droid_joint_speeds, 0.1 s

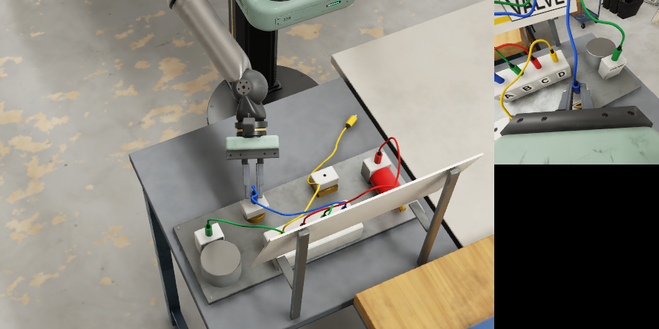R joints 76 66 72 96 61 -34 68, 674 -354 85, 75 -29 -59, -35 -94 0, 14. Torso joints 475. Camera 1526 -732 1566, -52 22 -83, 40 92 0

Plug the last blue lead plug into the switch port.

[0.01, 0.00, 0.01, 0.00, 0.02, 0.00, -0.02, 1.00, -0.025]
